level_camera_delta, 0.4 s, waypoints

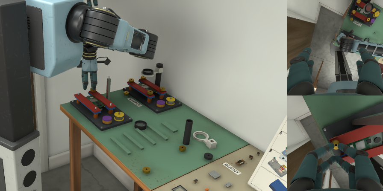R -184 683 1414, 0 100 0, 28 0 -96, 7, tips 19 -9 131, 19 14 130, -19 5 130, -19 -4 130. L -232 321 1450, 0 100 0, 86 0 -50, 112, tips 19 66 131, 19 -66 131, -19 -66 131, -19 66 131. Base. Camera 759, 4 45 89, 100 -8 0

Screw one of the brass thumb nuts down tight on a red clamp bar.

R506504518500631500493t500532478i500458468m500459464r500541463 L501500500500500500500 B500500500
